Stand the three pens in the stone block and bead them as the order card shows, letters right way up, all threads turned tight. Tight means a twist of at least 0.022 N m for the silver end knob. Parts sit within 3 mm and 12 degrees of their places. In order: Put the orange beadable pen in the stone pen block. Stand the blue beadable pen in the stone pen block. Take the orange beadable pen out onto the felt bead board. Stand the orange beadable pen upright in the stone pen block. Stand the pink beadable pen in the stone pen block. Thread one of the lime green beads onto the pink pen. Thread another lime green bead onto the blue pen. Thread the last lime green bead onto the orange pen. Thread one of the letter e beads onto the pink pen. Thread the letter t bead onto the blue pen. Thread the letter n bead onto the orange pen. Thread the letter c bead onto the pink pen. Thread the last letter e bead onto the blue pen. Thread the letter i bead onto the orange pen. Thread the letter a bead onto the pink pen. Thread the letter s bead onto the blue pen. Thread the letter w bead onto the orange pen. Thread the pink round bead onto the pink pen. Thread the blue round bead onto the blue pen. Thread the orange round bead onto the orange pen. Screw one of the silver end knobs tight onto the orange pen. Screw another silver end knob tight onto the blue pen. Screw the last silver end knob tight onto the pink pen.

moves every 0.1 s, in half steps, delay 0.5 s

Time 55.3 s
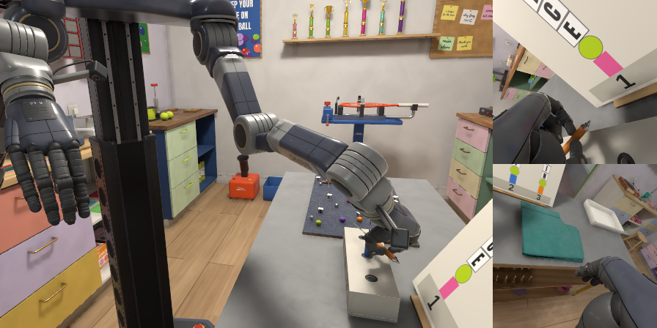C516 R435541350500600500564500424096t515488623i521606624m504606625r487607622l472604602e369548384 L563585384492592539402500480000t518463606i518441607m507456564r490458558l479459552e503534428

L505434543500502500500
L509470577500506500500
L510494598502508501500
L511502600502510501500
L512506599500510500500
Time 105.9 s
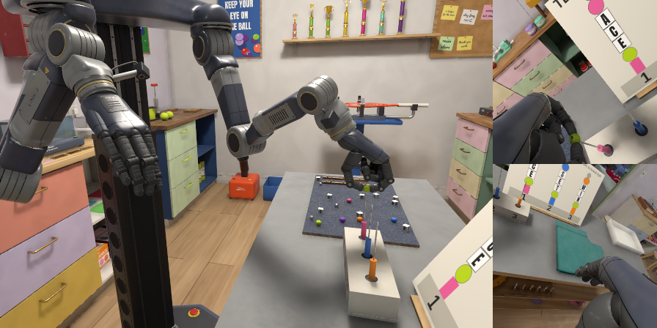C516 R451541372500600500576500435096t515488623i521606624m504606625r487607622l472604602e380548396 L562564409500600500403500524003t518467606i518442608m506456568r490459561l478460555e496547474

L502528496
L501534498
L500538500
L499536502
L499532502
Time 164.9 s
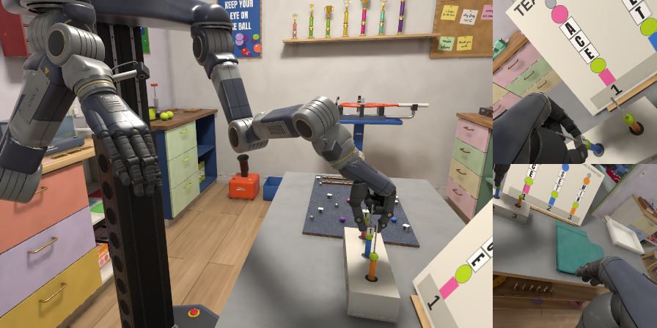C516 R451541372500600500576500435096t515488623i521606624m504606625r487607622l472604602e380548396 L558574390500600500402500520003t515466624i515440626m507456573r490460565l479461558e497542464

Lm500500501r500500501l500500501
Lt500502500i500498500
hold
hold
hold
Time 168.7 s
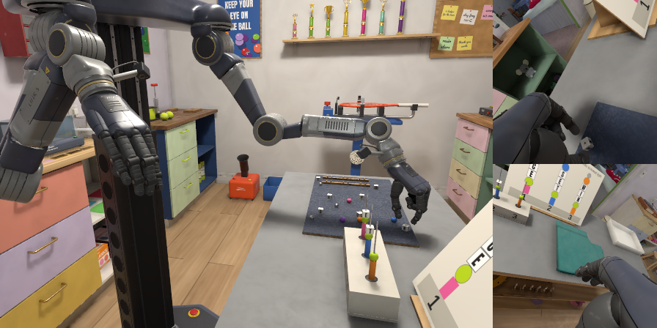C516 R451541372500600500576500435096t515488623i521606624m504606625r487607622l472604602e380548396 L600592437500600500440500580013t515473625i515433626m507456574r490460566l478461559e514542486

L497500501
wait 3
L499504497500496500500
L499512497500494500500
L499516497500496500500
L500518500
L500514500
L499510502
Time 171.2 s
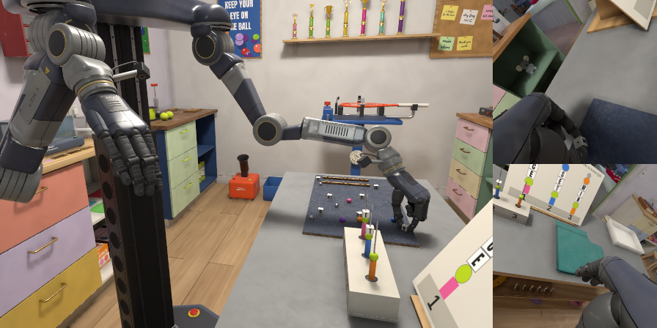C516 R451541372500600500576500435096t515488623i521606624m504606625r487607622l472604602e380548396 L600598437500600500438500578004t515467625i516441626m506456573r490460565l479461559e514542486

L494444495501490498500
L486428488500486500500
L473420470500482500500
L459420449500480500500
L450424436500480500500
L446432431500480500500
L442438429500480500500
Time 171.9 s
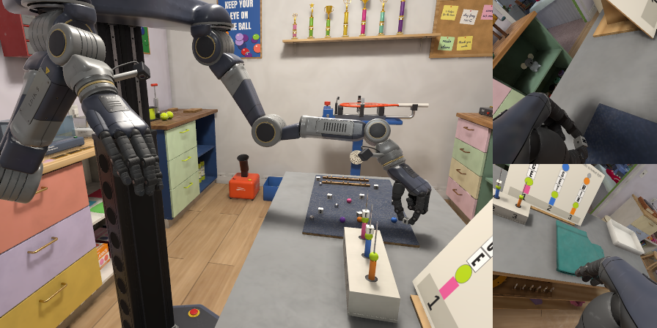C516 R451541372500600500576500435096t515488623i521606624m504606625r487607622l472604602e380548396 L600591436500600500434500575004t515467624i516441626m506456573r490460565l479461558e513543486

L440442428499480502500
L441446426499480502500
L441448424500480500500
L439450423502478501500
L437454422502478501500
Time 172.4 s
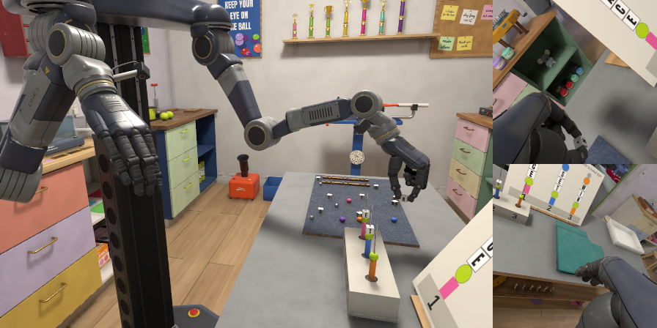C516 R451541372500600500576500435096t515488623i521606624m504606625r487607622l472604602e380548396 L589570422500600500421500561004t515467624i516441626m506456573r490460565l479461558e508544480

L435460421500480500500
L437468422500480500500
L440480426499482502500
L445494433499484502500
L455510447500488500500
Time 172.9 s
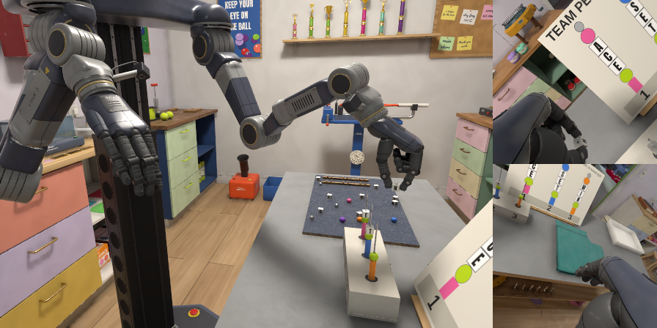C516 R451541372500600500576500435096t515488623i521606624m504606625r487607622l472604602e380548396 L573556401500600500410500544004t515467624i516441626m506456573r490460565l479461558e506539468

L469520461498492499500
L482522479
L492518494
L497512501
L499504502
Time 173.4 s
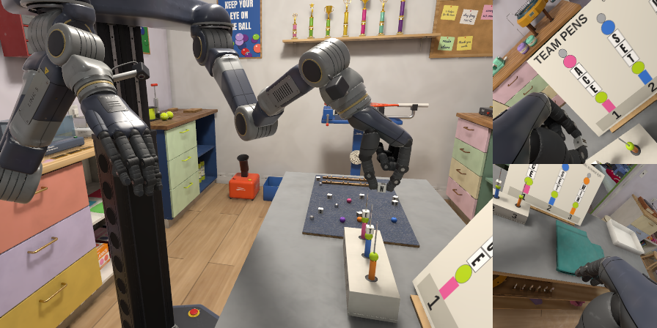C516 R451541372500600500576500435096t515488623i521606624m504606625r487607622l472604602e380548396 L556549380500600500404499527004t515467624i516441626m506456573r490460565l479461558e502530453

L499500502
hold
hold
hold
hold
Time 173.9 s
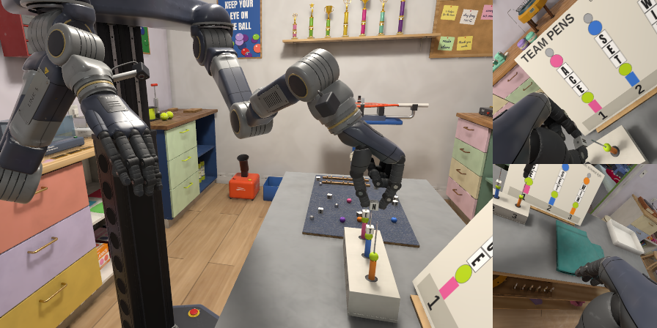C516 R451541372500600500576500435096t515488623i521606624m504606625r487607622l472604602e380548396 L552554373500600500403500524004t515467624i516441626m506456573r490460565l479461558e499529450

hold
L502498505
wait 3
L502504501
L503508499
L502508496
L503510495
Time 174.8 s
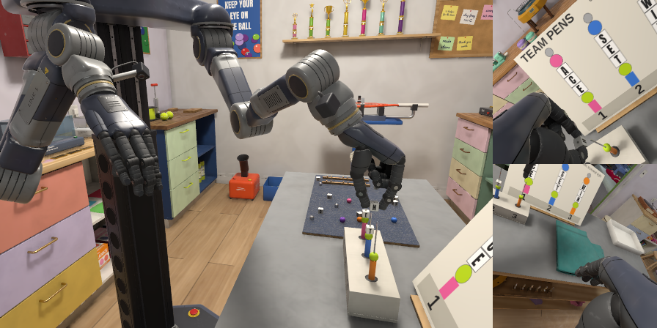C516 R451541372500600500576500435096t515488623i521606624m504606625r487607622l472604602e380548396 L552554373500600500403500524004t515467624i516441626m506456573r490460565l479461558e500529450

L503512495
L504512497
L503510499
L501508503
L498506504
L498504504
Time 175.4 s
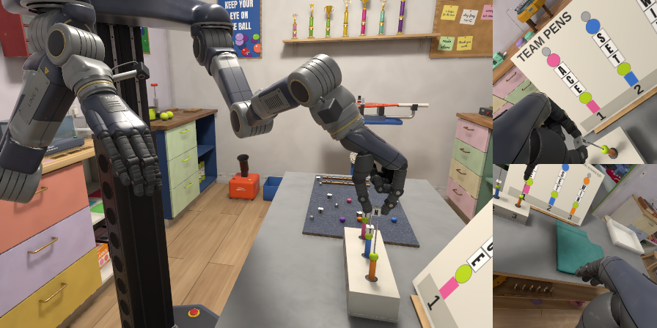C516 R451541372500600500576500435096t515488623i521606624m504606625r487607622l472604602e380548396 L553557372500600500403500524004t515467624i516441626m506456573r490460565l479461558e500528450

L499502502
hold
hold
hold
L500508504500498500500
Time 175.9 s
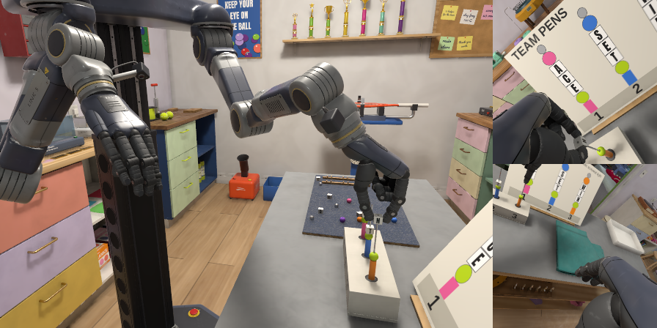C516 R451541372500600500576500435096t515488623i521606624m504606625r487607622l472604602e380548396 L553560371500600500403500524004t515467624i516441626m506456573r490460565l479461558e500528450

L500516504
L500526504500498500500
L501532503500496500500
L499536502500496500500
L499534502500496500500
L498528504
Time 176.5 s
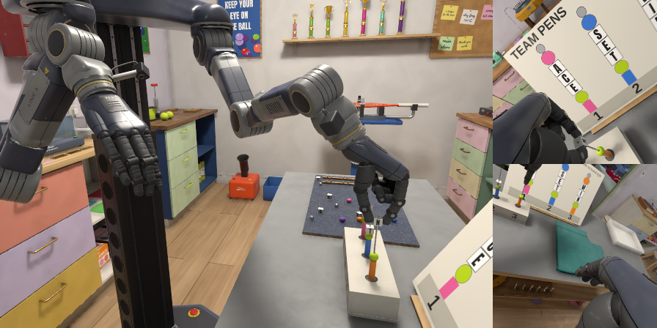C516 R451541372500600500576500435096t515488623i521606624m504606625r487607622l472604602e380548396 L553561371500600500403500523004t515467624i516441626m506456573r490460565l479461558e499528450

L498522504498498499500
L498516504498498499500
L500510504500498500500
L501504503
hold
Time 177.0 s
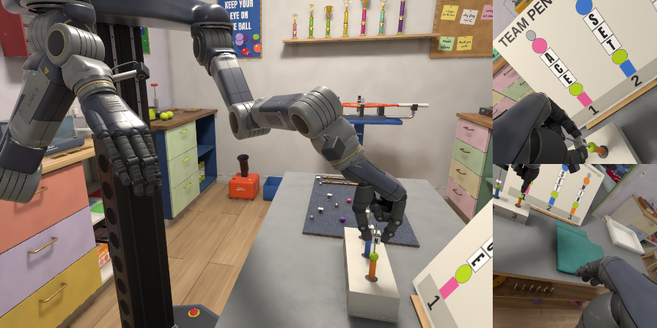C516 R451541372500600500576500435096t515488623i521606624m504606625r487607622l472604602e380548396 L553570371500600500402500520004t515467624i516441626m506456573r490460565l479461558e499529450

L499500502
hold
hold
Lt501499500
Li500501500
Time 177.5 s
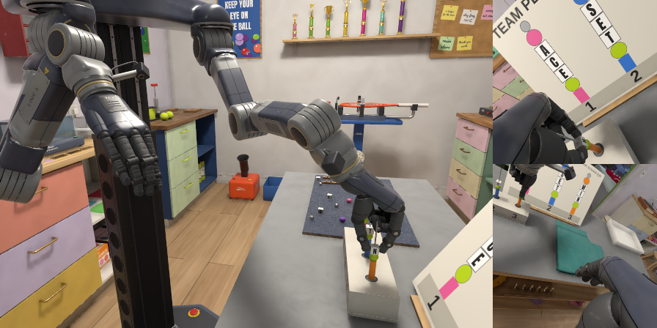C516 R451541372500600500576500435096t515488623i521606624m504606625r487607622l472604602e380548396 L553574371500600500402500519004t515467624i516441626m506456573r490460565l479461558e498530451

Lt500501500i500499500
Lt500502500i500498500
Lt500503500i500496500
L500498504t500504500i499495500
Lt500504500i499494500m500500501r500500501l500500501
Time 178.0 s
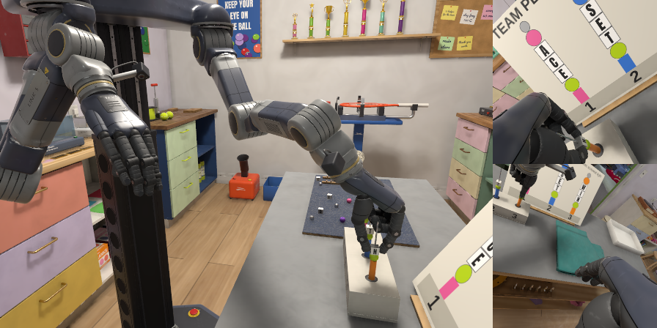C516 R451541372500600500576500435096t515488623i521606624m504606625r487607622l472604602e380548396 L553574371500600500402500519004t515467625i516441626m506456573r490460565l479461558e498529450

Lt500502500
hold
hold
hold
hold
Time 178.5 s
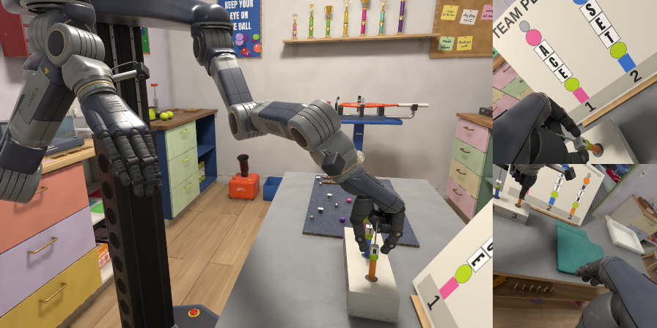C516 R451541372500600500576500435096t515488623i521606624m504606625r487607622l472604602e380548396 L553574371500600500402500519010t515471625i515436626m506456573r490460565l479461558e498530451

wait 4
L499496502
L499484502
L498468504
L500446504
L503430508
L514422525500498500500
L526428550500494500500
L538454574500490500500
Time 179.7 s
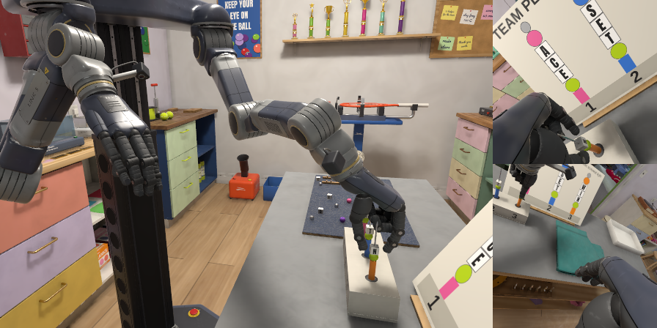C516 R451541372500600500576500435096t515488623i521606624m504606625r487607622l472604602e380548396 L553573371500600500402500519013t515473625i515433626m507456574r490460566l479461559e498529450

L546482589500488500500
L549500596502486501500
L547508597502486501500
L542512596500486500500
L538516596500486500500
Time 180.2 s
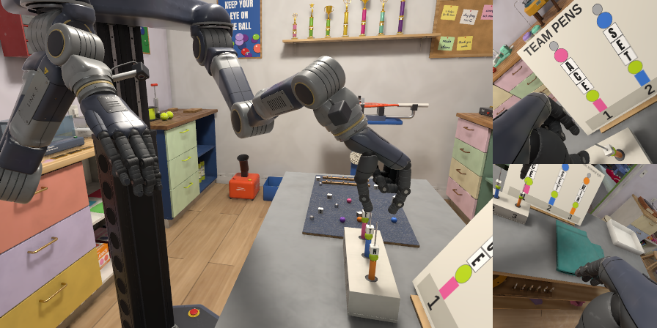C516 R451542372500600500576500435096t515488623i521606624m504606625r487607622l472604602e380548396 L556555376500600500401500517013t515473625i515433626m507456574r490460566l479461559e501529451

L532524598500486500500
L528530598500486500500
L521538597500486500500
L516544594502486501500
L508550592502486501500
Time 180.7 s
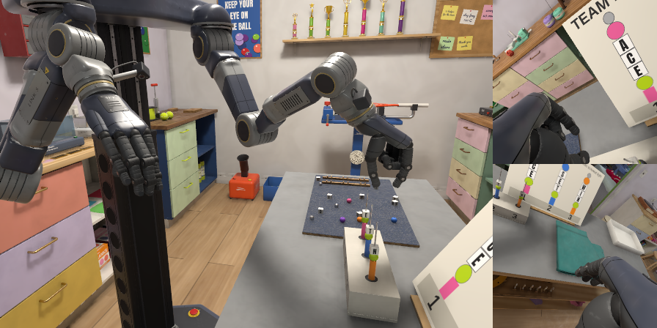C516 R451541372500600500576500435096t515488623i521606624m504606625r487607622l472604602e380548396 L568555402500600500400500504013t515473625i515433626m507456574r490460566l479461559e503538463

L503556590501486498500
L498560587501486498500
L498562582500486500500
L501562571500486500500
L502560557500488500500
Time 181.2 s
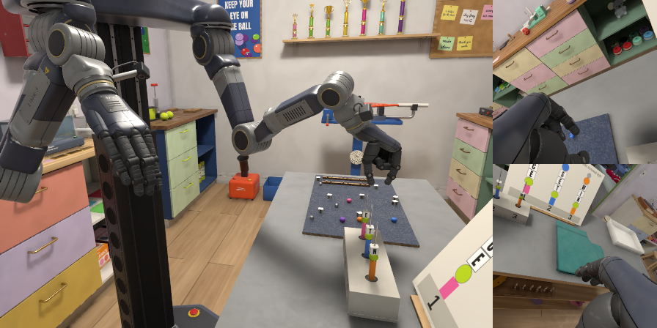C516 R451541372500600500576500435096t515488623i521606624m504606625r487607622l472604602e380548396 L576564428500600500400500491013t515473625i515433626m507456574r490460566l479461559e499547476

L503556542500490500500
L502548530500492500500
L500532518
L500520509500498500500
L502510505501498498500
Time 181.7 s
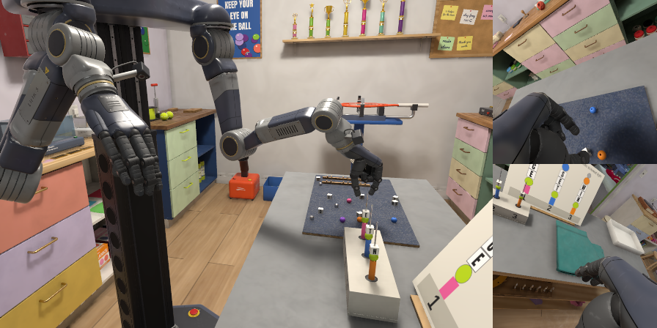C516 R451541372500600500576500435096t515488623i521606624m504606625r487607622l472604602e380548396 L576580450500600500402500478013t515473625i515433626m507456574r490460566l479461559e489554489

L500504504
L499502502
hold
hold
hold
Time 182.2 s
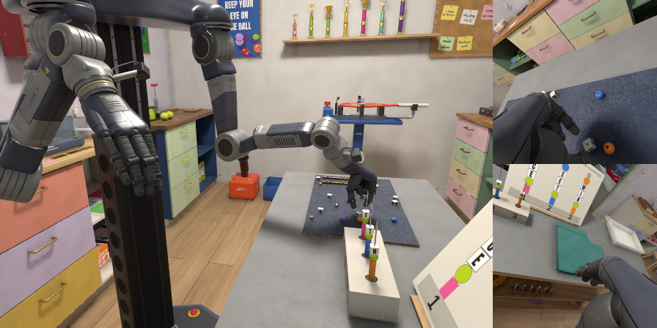C516 R451541372500600500576500435096t515488623i521606624m504606625r487607622l472604602e380548396 L577592457500600500404500472013t515473625i515433626m507456574r490460566l479461559e485555492

hold
hold
L497498501
hold
L498500499
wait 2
L499506502
L499514502
L499518502
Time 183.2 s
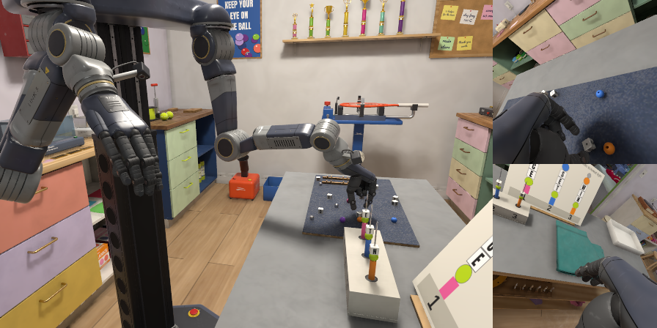C516 R451541372500600500576500435096t515488623i521606624m504606625r487607622l472604602e380548396 L577593458500600500404500471013t515473625i515433626m507456574r490460566l479461559e485555492

L500518500
L500516500
L499510502
L497506501
hold
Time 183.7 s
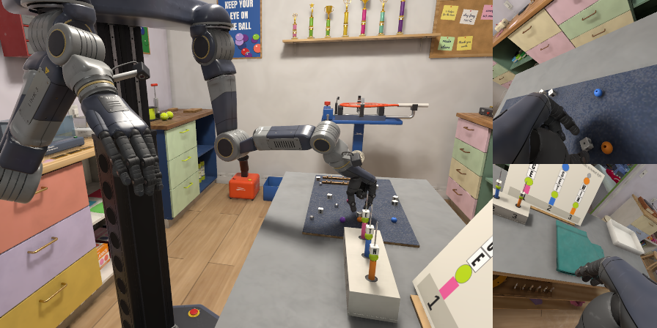C516 R451541372500600500576500435096t515488623i521606624m504606625r487607622l472604602e380548396 L577594457500600500404500472013t515473625i515433626m507456574r490460566l479461559e485555492

Li500500499
L499500502t500494500i501507500
Li501507500
Lt501493500i501506500
Lt501494499i501508499
